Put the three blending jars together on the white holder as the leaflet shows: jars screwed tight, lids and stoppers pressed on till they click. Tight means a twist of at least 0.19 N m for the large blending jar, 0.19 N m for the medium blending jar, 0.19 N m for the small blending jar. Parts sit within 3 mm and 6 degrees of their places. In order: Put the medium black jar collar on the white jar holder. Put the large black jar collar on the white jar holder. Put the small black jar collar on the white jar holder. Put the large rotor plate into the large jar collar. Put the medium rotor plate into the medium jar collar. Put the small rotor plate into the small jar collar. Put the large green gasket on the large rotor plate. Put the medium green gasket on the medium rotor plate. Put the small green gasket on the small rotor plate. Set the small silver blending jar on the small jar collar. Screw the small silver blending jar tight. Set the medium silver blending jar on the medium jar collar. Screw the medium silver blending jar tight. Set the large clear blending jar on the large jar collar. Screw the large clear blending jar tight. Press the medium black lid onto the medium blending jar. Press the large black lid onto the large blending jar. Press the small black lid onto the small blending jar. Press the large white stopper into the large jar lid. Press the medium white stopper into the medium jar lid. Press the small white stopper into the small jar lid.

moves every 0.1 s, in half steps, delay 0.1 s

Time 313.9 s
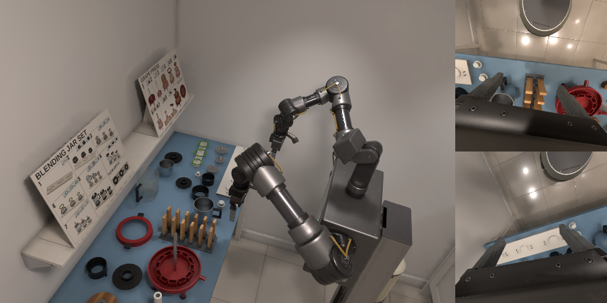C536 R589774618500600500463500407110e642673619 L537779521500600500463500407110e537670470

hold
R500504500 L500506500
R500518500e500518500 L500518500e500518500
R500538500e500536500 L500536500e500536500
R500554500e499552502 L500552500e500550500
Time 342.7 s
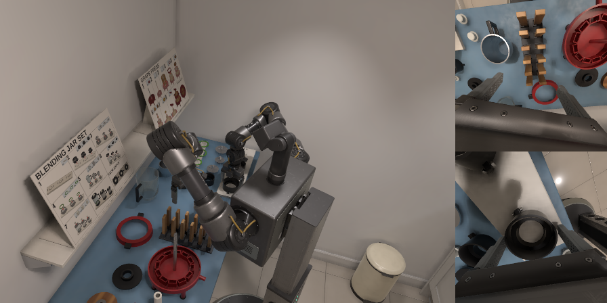C536 R538828615500600500584500446104e579730649 L479773533500600500444500417110e467665482

R498450499e501460496
R496434501502500501500
R480432502505496497500
R460440508511488493500
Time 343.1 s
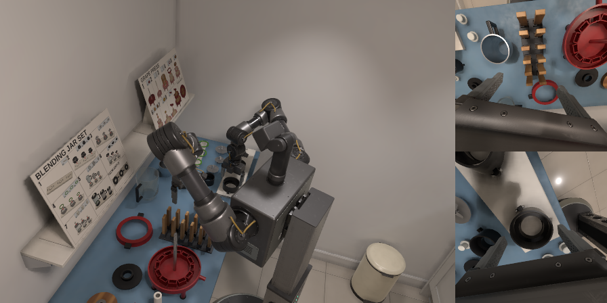C536 R536817616500600501584501446104e579722649 L479773533500600500444500417110e467665482

R433460515516482488486e397448466
R408480520523476486500e367444450
R396494526528474486500e353452433
R393506527529472486500e361478429
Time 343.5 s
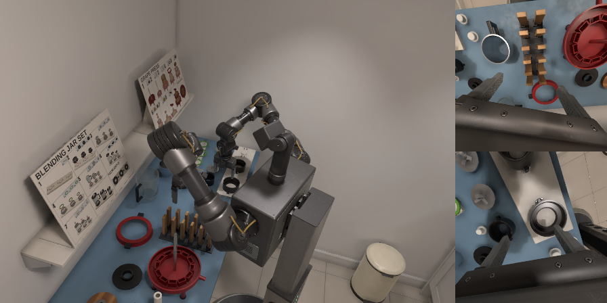C536 R521812619507599515591500459090e557712640 L479773533500600500444500417110e467665482

R408518528528474490500e386504437
R428532528523478493500e411524449
R452540527516484497500
R474542521509492499500
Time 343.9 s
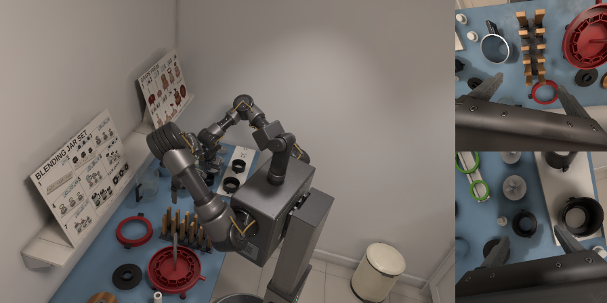C536 R506816624509595531596500473090e539715629 L479773533500600500444500417110e467665482

R491532514
hold
hold
hold
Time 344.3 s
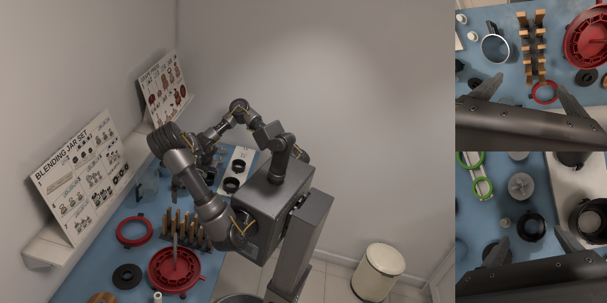C536 R505820626509594533596500474090e538718629 L479773533500600500444500417110e467665482

hold
R501510503
R505520506500498500500
R505534510
